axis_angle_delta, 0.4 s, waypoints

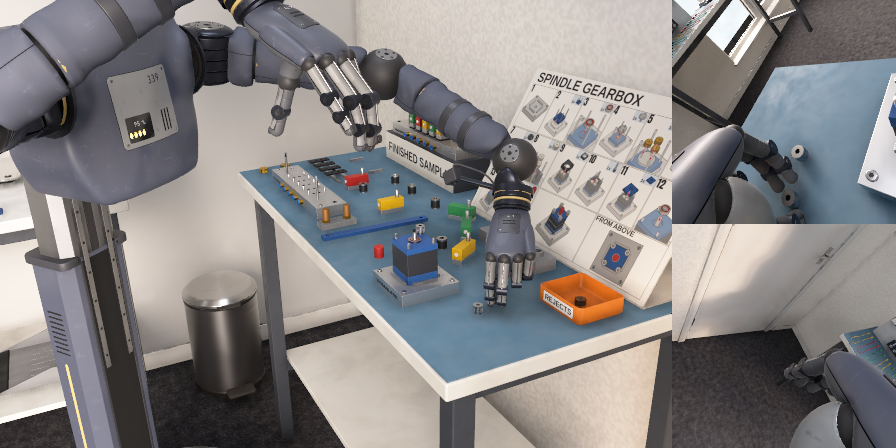R 560 -183 383, 0 0 -100, 100 0 0, 96, tips 15 -12 123, 21 106 124, 4 106 125, -13 107 122, -28 104 102. L 644 197 19, 0 0 -100, -24 97 0, 23, tips 15 -28 124, 24 -66 126, 6 -66 125, -10 -41 65, -22 -39 60. Base. Camera 939 -806 575, -47 80 -38, 87 49 -5

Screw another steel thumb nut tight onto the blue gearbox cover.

right position: 0.0 0.0 0.0
left position: 0.0 0.0 -0.1; rotation: 0.28 -0.91 0.31 0.2; gripper: 1.5; thumb: 0.0 -0.4 0.0; index: 0.0 0.6 0.0; middle: 0.1 0.5 0.0; ring: 0.0 0.0 0.0; little: 0.0 0.0 0.0
base: 0.0 0.0 0.0
